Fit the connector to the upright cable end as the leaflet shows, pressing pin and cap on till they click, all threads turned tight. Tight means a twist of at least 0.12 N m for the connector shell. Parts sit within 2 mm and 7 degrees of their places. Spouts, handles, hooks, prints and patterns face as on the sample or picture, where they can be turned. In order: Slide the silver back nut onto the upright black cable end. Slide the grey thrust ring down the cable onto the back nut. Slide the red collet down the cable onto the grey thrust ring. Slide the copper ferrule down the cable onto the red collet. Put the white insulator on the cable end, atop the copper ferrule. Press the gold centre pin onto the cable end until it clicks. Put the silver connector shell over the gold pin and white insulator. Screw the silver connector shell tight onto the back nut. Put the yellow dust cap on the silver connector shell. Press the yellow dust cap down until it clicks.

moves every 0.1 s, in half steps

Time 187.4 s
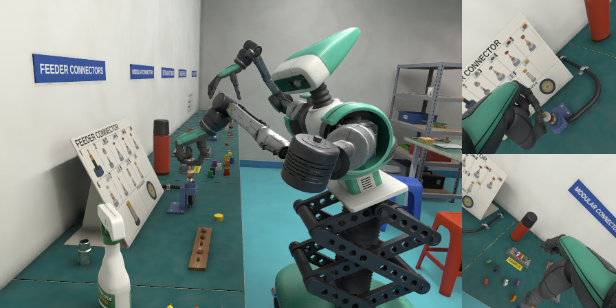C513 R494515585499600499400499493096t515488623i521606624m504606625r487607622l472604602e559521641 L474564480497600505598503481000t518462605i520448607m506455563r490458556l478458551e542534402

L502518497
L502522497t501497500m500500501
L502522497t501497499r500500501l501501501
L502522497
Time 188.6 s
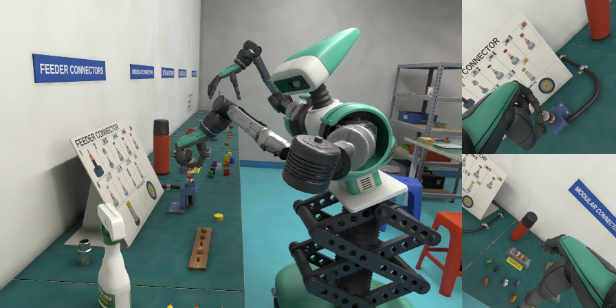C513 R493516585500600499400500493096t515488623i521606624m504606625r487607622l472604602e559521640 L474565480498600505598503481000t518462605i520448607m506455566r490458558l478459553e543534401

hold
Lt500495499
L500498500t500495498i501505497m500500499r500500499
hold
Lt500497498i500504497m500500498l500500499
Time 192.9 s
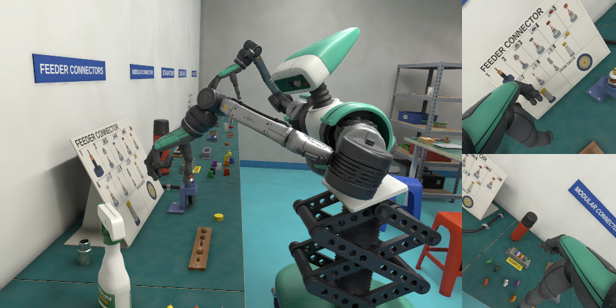C513 R494515585500600499400499493096t515488623i521606624m504606625r487607622l472604602e559520641 L467558437499600503598502481060t515491625i524416626m506416625r490460566l479461559e562533391

L444506401t500499500i500499500
L430508413t500501500
L417508423498500499500e445496524
L411508436
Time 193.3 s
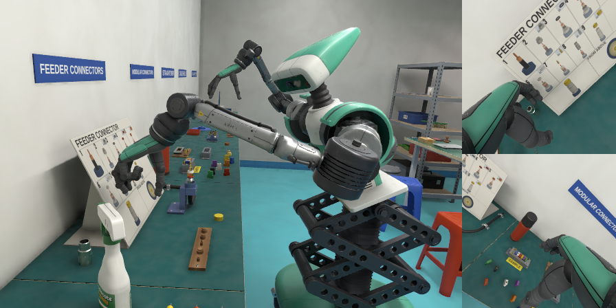C513 R494515585499600499400499493096t515488623i521606624m504606625r487607622l472604602e559521641 L453560418500600503598501481060t515490624i524416626m506416625r490460566l479461560e555533394

L405506444496500499500
L409518452
L420536457
L440556467
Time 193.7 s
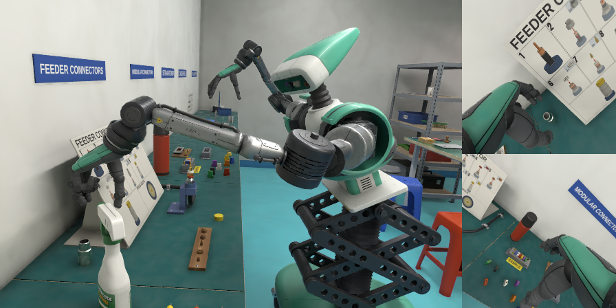C513 R493515585499600499400499493096t515488623i521606624m504606625r487607622l472604602e559521640 L435564407501600501598499481060t515490624i524416626m506416625r490460566l479461560e538533405

L460570480496500502500
L479566492
L491550498
L497528500
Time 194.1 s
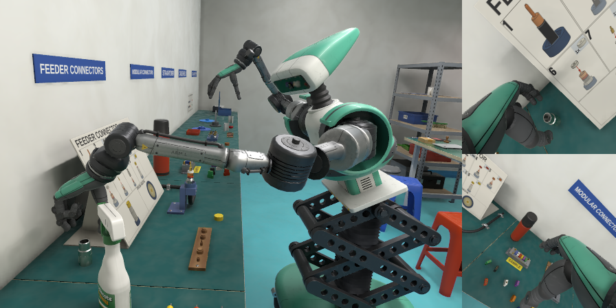C513 R493515585500600499400499493096t515488623i521606624m504606625r487607622l472604602e559521640 L429577403500600500598500481060t515490624i524416626m506416625r490460566l479461560e534537409

L499512502
hold
hold
hold
hold
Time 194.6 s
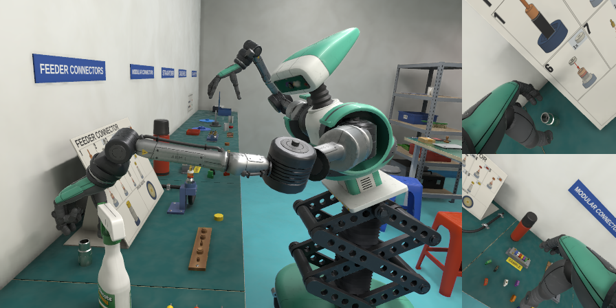C513 R493515585500600499400499493096t515488623i521606624m504606625r487607622l472604602e559521640 L429579404500600499598500481060t515490624i524416626m506416625r490460566l479461560e534538409

L501508498t500497500i500502500m500503500
L500518497t500495500i500505500m500505500
L498530496t500495500
L498536496t500495500i500505500m501505500
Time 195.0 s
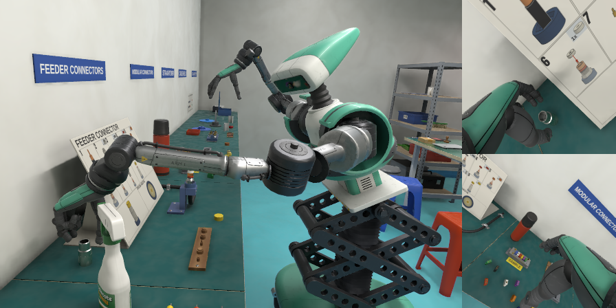C513 R493515585500600499400499493096t515488623i521606624m504606625r487607622l472604602e559521640 L428583403500600499598500481051t515486624i524420626m506420625r490460566l479461560e533539410

L499536494t500496500i500505500m501505500
L500532497t500496500i500505500m500505500
L500524497t500496500i500505500m500505500
L501514498t500496500i500506500m500505500
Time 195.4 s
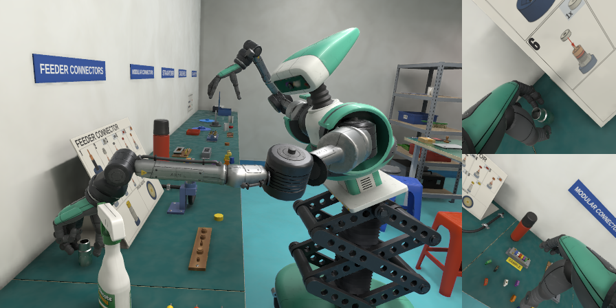C513 R493515585500600499400499493096t515488623i521606624m504606625r487607622l472604602e559521640 L428589402500600499598500481042t515482624i524425626m506426625r490460566l479461560e533542411

L501506498t500496500i500506500m500505500
Lt500496500i500506500m500505500
L500500500t500496500i500506500m500505500
Lt500496500i500506500m500505500
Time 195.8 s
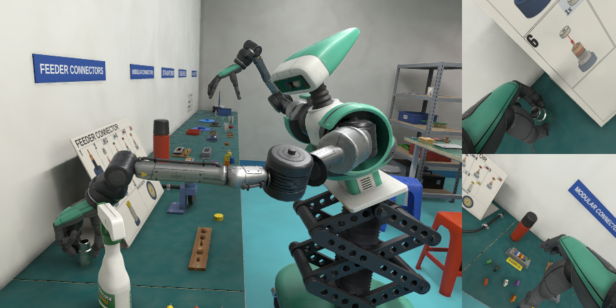C513 R493515585500600499400499493096t515488623i521606624m504606625r487607622l472604602e559521640 L428590402500600499598500481029t515477624i524434626m506433625r490460566l479461560e533542411

Lt500496500i500506500m500505500
Lt499496500i500506500m500505500
Lt499495500i500506500m500505500
Lt499500500i500501499m500505500
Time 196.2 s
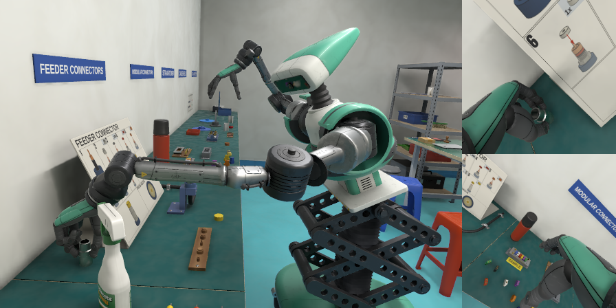C513 R493515585500600499400499493096t515488623i521606624m504606625r487607622l472604602e559521640 L428590402500600499598500481021t514475625i524439626m506438625r490460566l479461560e533542411

Lt500498500i499503499m500501500
Lt502490497i499506498m500503498r500500499l500500499
L500498500t502482495i498509498m499505497r500500497l501500497
L500486500t502480494i498510497m499507497
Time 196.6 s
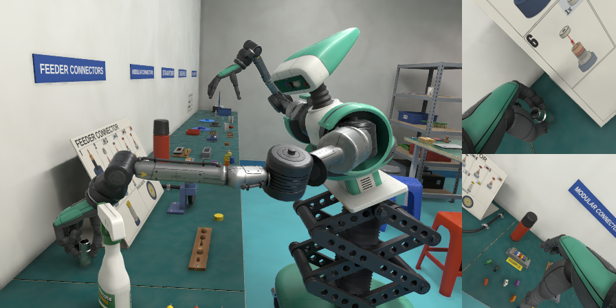C513 R493515585500600499400499493096t515488623i521606624m504606625r487607622l472604602e559521640 L428590402500600499598500481019t515473624i524439626m506439625r490460565l479461558e533542411

L503472502i498511497m499508497r500500497e504482495
L515454506i498512496r500500497l501500497
L530442513t502482495
L549444524t503480494i498512495m500509496r500500497
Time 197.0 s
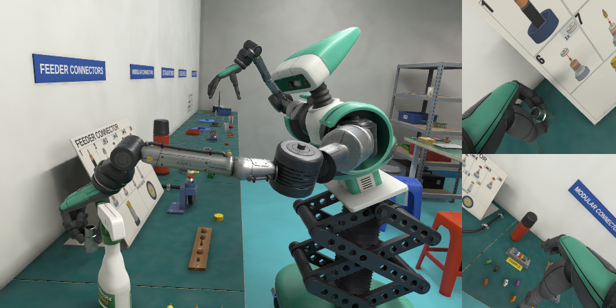C513 R493515585500600499400499493096t515488623i521606624m504606625r487607622l472604602e559520641 L432581404500600499598500481019t514473624i524439626m505439625r491460561l480461555e537539407

L568450533r500500497l500500498
L583456542i498512496l500500498
L592460547r499500497l500500498
L593462552
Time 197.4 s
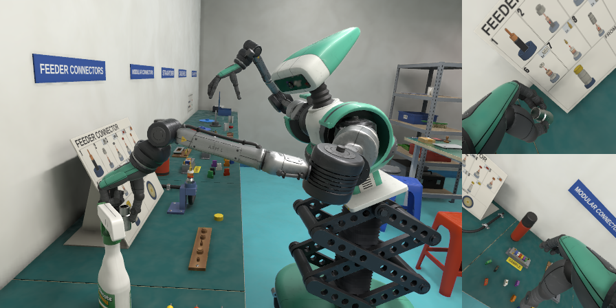C513 R493515585500600499400500493096t515488623i521606624m504606625r487607622l472604602e559520641 L449572413499600499598500481018t515473624i524439626m506439625r490460558l479461553e552537396

L587462557
L579458569r500499499l500499499
L569456579
L553456589501498498500e515482494
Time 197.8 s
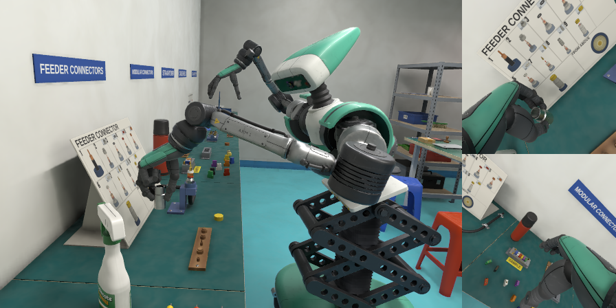C513 R493515585500600499400500493096t515488623i521606624m504606625r487607622l472604602e559520641 L465564428500600499598500481018t515473624i524439626m506439625r490460557l479460552e563535391

L540456597
L523458602500500500500t502479494r500498499l500499499
L511460606
L503462610
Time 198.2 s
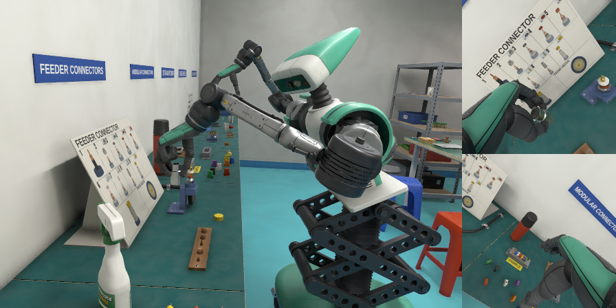C513 R493515585500600499400499493096t515488623i521606624m504606625r487607622l472604602e559520641 L469556449500600499598500481018t514473624i524439626m506439625r490458556l478459551e558532393

L501462608
L502468604e434484538
L507476598
L517488588
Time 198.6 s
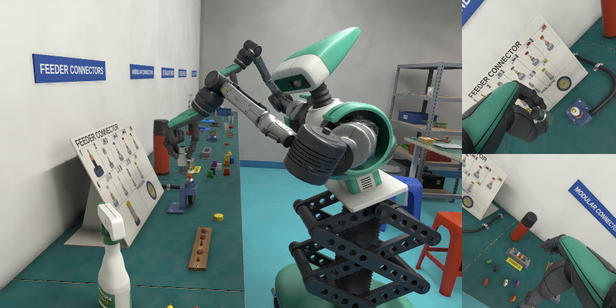C513 R493515585499600499400499493096t515488623i521606624m504606625r487607622l472604602e559520641 L470550470500600500598500481018t514472624i524439626m506439625r490458556l478459551e544529401

L523500577
L524506555
L518506536
L511504516
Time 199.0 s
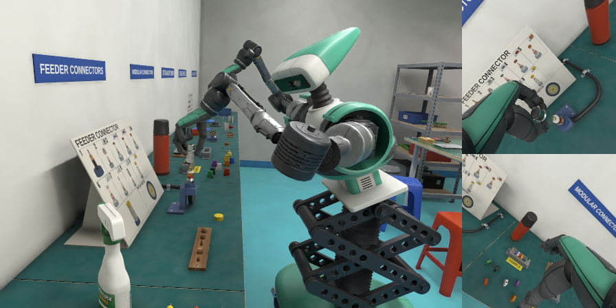C513 R493515585500600499400499493096t515488623i521606624m504606625r487607622l472604602e559520641 L474551480500600500598500481018t514472624i524439626m506439625r490458556l478459551e538529405

hold
hold
hold
L500504500502500501500
L498512499504500501500
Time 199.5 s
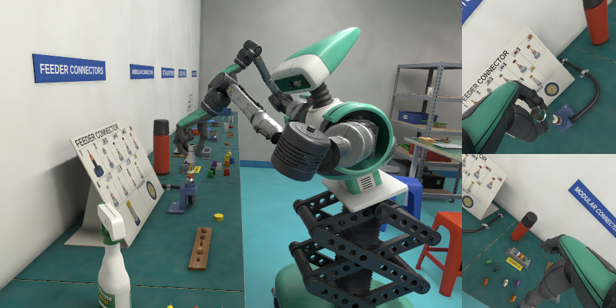C513 R493515585500600499400499493096t515488623i521606624m504606625r487607622l472604602e559520641 L475552481500600500598500481018t514472624i524439626m506439625r490458556l478459551e538530405

L497522498507500500500
L497526498507500500500
L498532499504500501500
L500534500e509508492
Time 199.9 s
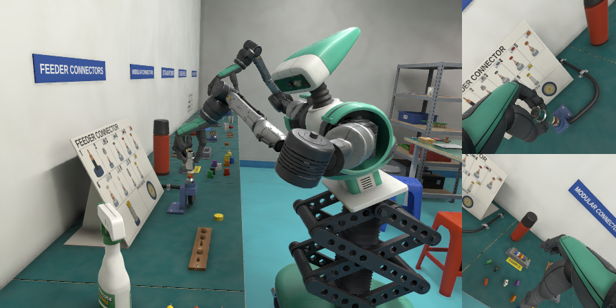C513 R493515585500600499400499493096t515488623i521606624m504606625r487607622l472604602e559520641 L474557480500600504598501481018t514472624i524439626m506439625r490458556l478459551e540533404

L500536500
L500530500t504480494i497513495m500508497r499499499l500499500
L500524500
L500516500
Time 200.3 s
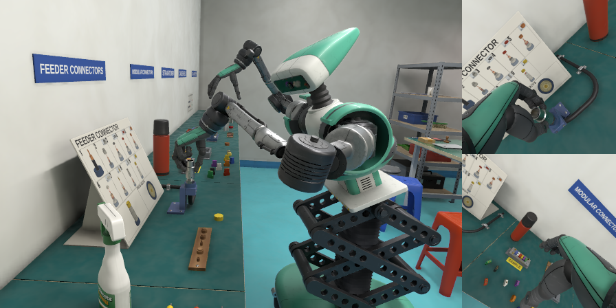C513 R493515585500600499400499493096t515488623i521606624m504606625r487607622l472604602e559521640 L474564480500600505598501481018t515473624i524440626m506439625r490457556l478458551e541535403

hold
hold
hold
L500502500500520500500
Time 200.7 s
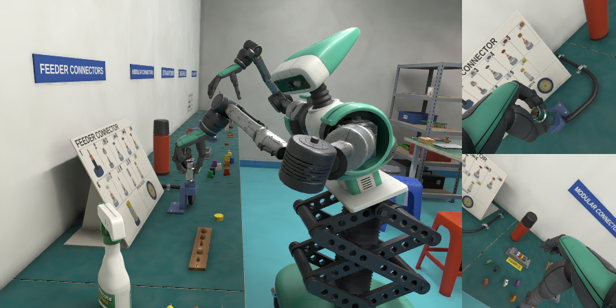C513 R494515585499600499400499493096t515488623i521606624m504606625r487607622l472604602e559521640 L474565481500600505598501481018t515473624i524440626m506440625r490457556l478458551e541535403

L500502500500542500500
L500504500500564497500
L502504501500580497500
L502504501500594497500t501479494
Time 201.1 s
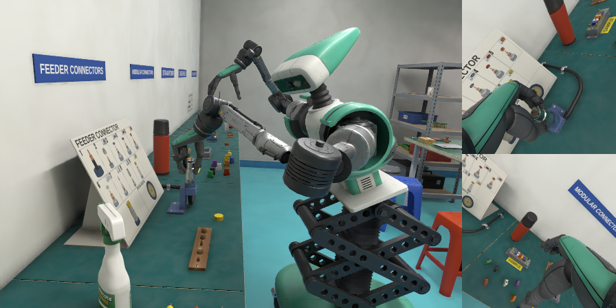C513 R494515585499600499400499493096t515488623i521606624m504606625r487607622l472604602e559521640 L474565481502600504583501444018t516473624i524439626m506440625r490457556l478458551e543537401

L503504502501600498500e482510514
L503504502501598498500
L503504502501586498500
L503504502501554498500
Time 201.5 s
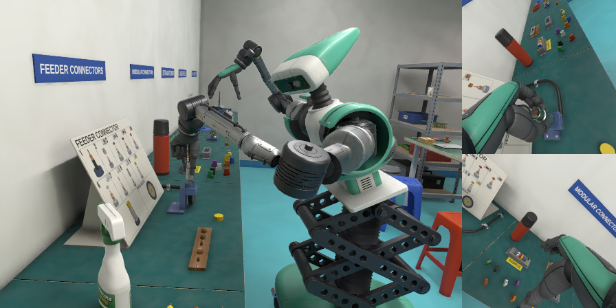C513 R494515585499600499400499493096t515488623i521606624m504606625r487607622l472604602e559521640 L474565481504600502532501405018t515473624i524440626m506440625r490457556l478458551e538539405

L503504500501524498500
hold
hold
L501502498496498505500t501484496i499509497m500505498
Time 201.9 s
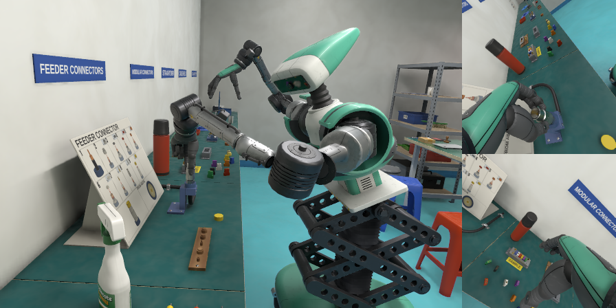C513 R494515585499600499400499493096t515488623i521606624m504606625r487607622l472604602e559521640 L474565481504600502522501402018t515473624i524440626m506440625r490457556l478458551e537539407

L502500497494494508500t500495499i500503499m500502499
L502500497495494506500t500501500i500499500m500499500
L501500496499488502500t500502500i499499500m500499500
L500500497500458500500t500502500i499499500m500499500
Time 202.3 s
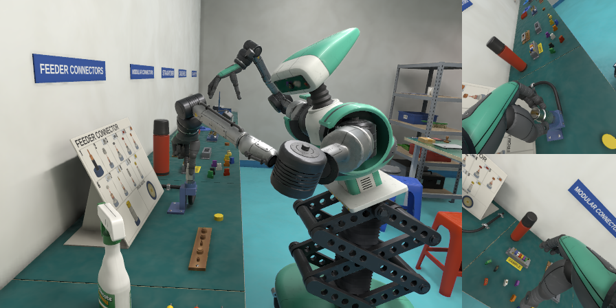C513 R494515585500600499400499493096t515488623i521606624m504606625r487607622l472604602e559521640 L474565481500600500527500404022t514474624i524437626m506437625r490457556l478458551e538539405

L500500497499426502500t500503500i499498500m500499500e533484472
L501500498499408504500t500505500i500494500m500494500r500501501l500501501
L501498498500404503500i500490499m500491500r500501502l501503503
L502498501500404503500t501502500i500491499r500502506l500501503
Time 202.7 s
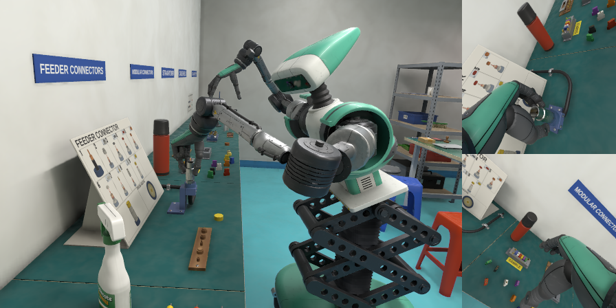C513 R494515585499600499400499493096t515488623i521606624m504606625r487607622l472604602e559520640 L475565480500600499575499434032t514479624i524432626m506432625r490458557l478459552e543536401

L499496502500404503500t501500500i500496500m500496500r500501504l501502506
L500498503500404503500r501503504e468484523
L500496503500404503500t500499500i500502500m500501500r500501505l501500502
L502498501500404503500l500500502
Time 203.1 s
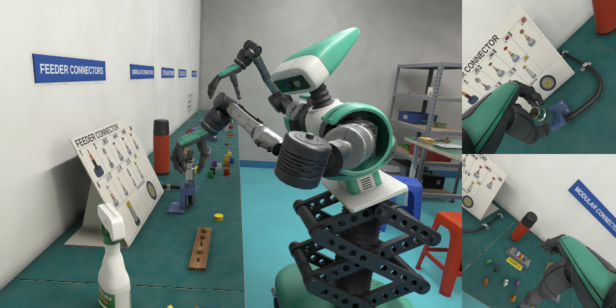C513 R494515585500600499400499493096t515488623i521606624m504606625r487607622l472604602e559521640 L475565480500600500600500496036t515479624i524427626m506428625r490461562l478461557e538533405

L500498503500406503500r500499503
L502498504500406500500e444470565
L502498504498410499500r500500501l501500501e452444564
L502496501497442500500l501500501
